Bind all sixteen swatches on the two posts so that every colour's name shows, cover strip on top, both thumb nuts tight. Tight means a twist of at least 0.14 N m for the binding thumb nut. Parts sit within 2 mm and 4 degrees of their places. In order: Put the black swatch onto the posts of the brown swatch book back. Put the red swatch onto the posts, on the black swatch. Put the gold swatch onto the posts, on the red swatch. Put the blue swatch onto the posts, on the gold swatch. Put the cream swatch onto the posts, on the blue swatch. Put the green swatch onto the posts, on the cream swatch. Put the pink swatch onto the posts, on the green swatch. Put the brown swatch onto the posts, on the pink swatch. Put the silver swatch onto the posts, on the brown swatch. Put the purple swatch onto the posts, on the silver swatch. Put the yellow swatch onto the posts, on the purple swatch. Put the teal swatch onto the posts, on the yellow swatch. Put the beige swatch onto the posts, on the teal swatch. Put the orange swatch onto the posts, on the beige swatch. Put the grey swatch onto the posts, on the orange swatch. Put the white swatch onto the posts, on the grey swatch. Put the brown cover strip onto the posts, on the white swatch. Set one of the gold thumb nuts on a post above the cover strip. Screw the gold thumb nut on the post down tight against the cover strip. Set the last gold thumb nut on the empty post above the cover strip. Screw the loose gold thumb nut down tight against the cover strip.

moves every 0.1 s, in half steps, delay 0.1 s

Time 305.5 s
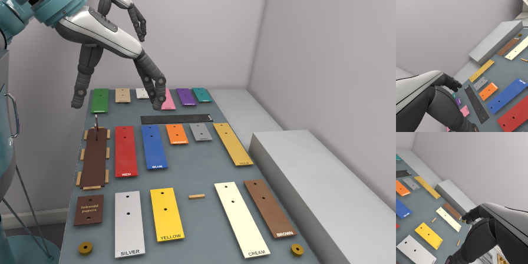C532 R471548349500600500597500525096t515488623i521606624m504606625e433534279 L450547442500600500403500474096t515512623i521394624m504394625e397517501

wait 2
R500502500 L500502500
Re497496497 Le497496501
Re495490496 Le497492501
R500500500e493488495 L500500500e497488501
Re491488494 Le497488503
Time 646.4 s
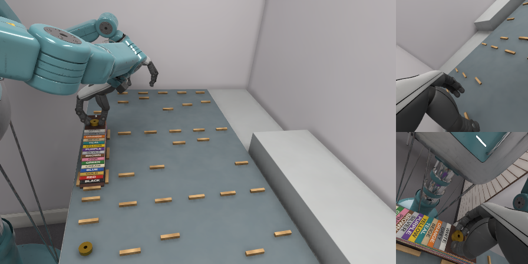C532 R433606426500600500400500507019t515530624i524564624m506564624e443540363 L454601493500600499403500475065t515493624i521413626m504413625e363574480

R499500497500584500500t501508498i499496499m500497499
R499500497502598501500t502508498
R496500499502602501500i500496499e526516407
R496500499502598501500e505532422
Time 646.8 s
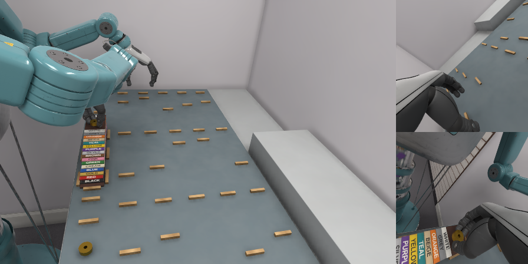C532 R433606426501600500425501566017t513531624i523564625m506562624e451543346 L454601493500600499403500475065t515493624i521413626m504413625e363574480

R496500499502594501500t503508498e492542439
R496500499502590501500
R496500500502592501500
R497500501503598499500
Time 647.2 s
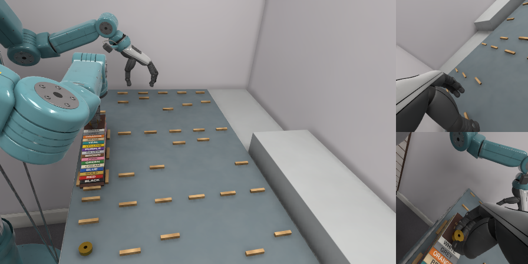C532 R433606426501600499483501599017t513531623i524564625m506562624e450550332 L454601493500600499403500475065t515493624i521413626m504413625e362574480

R499500502503604499500
R499500504503608499500t504509498i499496499m500497500
R499500504501608498500
R497500503501606498500e431540567
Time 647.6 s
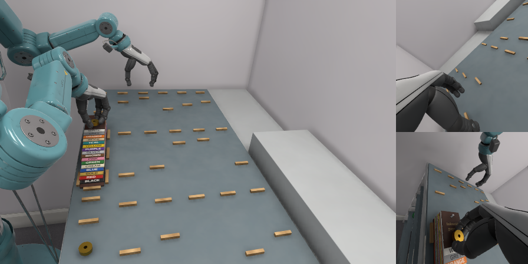C532 R433606425500600500556500583017t513531624i524563625m506562624e440563333 L454601493500600500403500475065t515493624i521413626m504413625e363574480

R496500505500606500500e451512582
R496500505501606498500e460494590
R498498506499596497500e459492583
R499498504499572497500e463492563
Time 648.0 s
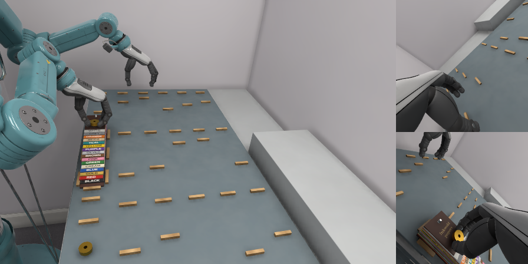C532 R433606426500600500598500520017t513531624i523563625m506562625e429568348 L454601493500600500403500475065t515493624i521413626m504413625e363574480

R496498505500552500500t505509498e487478551
R497500507500546500500e533438554
R500500506500544500500e548414558
R501498503498532499500e529436541
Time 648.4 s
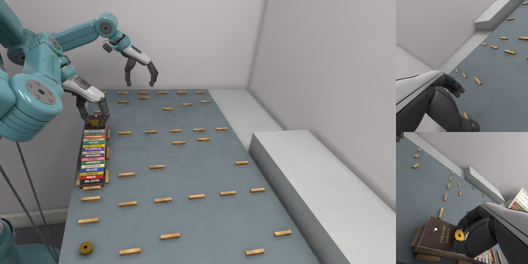C532 R432606426501600500598499480017t514532624i523564625m506563625e428562360 L454601493500600500403500475065t515493624i521413626m504413625e363574480

R501498503498516499500
R501498503500504500500
hold
R500500500500500500500
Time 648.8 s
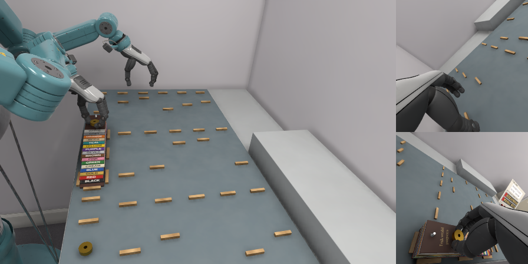C532 R433606426501600500595499470017t514532624i523564625m506562625e431554365 L454601493500600500403500475065t515493624i521413626m504413625e362574480

hold
hold
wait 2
R500500500
hold
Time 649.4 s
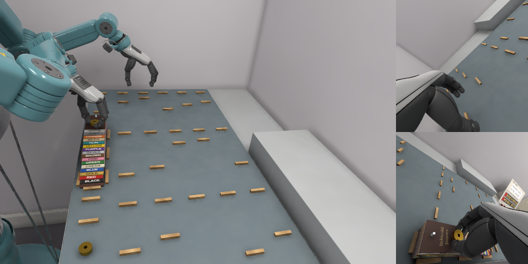C532 R432606425501600500595499470017t515532624i523564625m507562625e431554365 L454601493500600500403500475065t515493624i521413626m504413625e362574480

hold
hold
R500500504500496500500t502505499i500496499m500498499
R502500507500486500500t500501500i500499500m500499500
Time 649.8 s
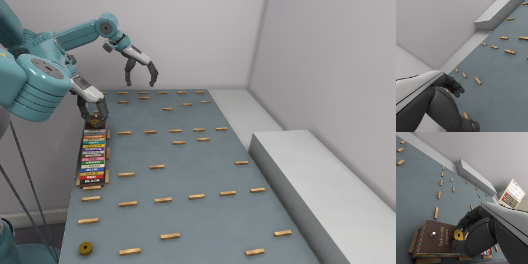C532 R432606425501600500595499470017t516532624i523564625m507562625e431554365 L454601493500600500403500475065t515493624i521413626m504413625e362574480

R500500504500466500500t500499500i500501500m500501500e511508477
R500500504500444500500t500499500i500502500m500502500e516524455
R499500502499418502500t501498500i500502500m500502500e521536431
R500500500499400502500t501498500i500503500m500502500e525536413
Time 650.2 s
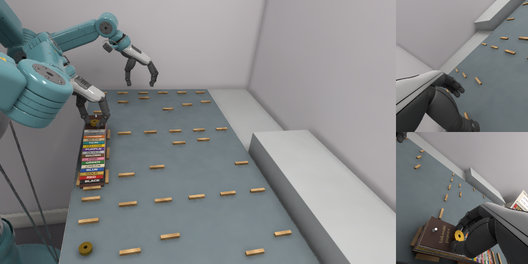C532 R433606426501600500600499493020t515530624i524566625m506564625e433556360 L454601493500600500403500475065t515493624i521413626m504413625e362574480

R500500500500394500500t501497500i500502500m500502500e528524406
R501500498501392498500t500498500
R501500498501392498500t500498500m500502500
R501502498499392502500m500502500
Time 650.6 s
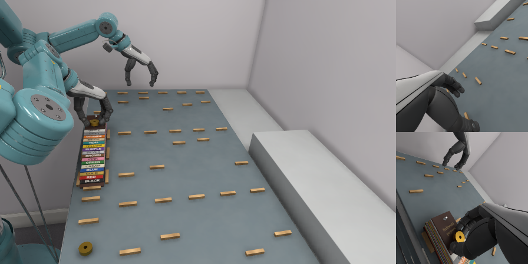C532 R433606426501600500576499564025t516527624i524568625m506567625e440560342 L454601493500600500403500475065t515493624i521413626m504413625e362574480

R501502498497390501500
R501502498499394502500t500499500
R503500499499406504500
R504500500499420504500
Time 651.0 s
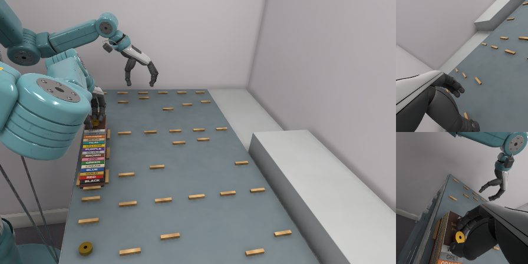C532 R432606426502600500507500600027t516526624i524568625m506568625e452547333 L454601493500600500403500475065t515493624i521413626m504413625e362574480

R504500500499428502500
R504500500499430502500
R504500501500428500500
R501500503500422500500e477528542
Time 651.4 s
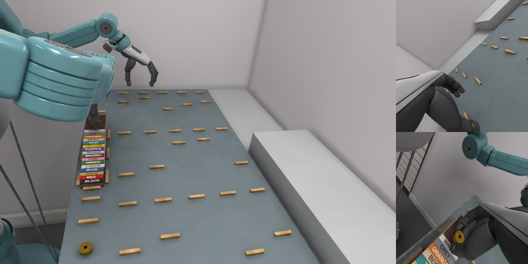C532 R433606426501600500452501588028t515526624i524568625m506568625e456537338 L454601493500600500403500475065t515493624i521413626m504413625e362574480

R499500502498408499500
R498500499497396501500
R497500501499392502500
R497498501500400500500
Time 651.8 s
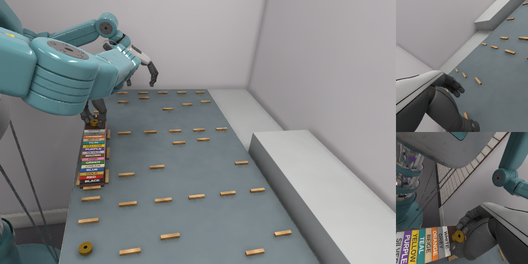C532 R433606426501600500408501540028t515525624i524568625m506568625e449541351 L454601493500600500403500475065t515493624i521413626m504413625e363574480

R500498500499440497500
R503500499499478497500
hold
hold
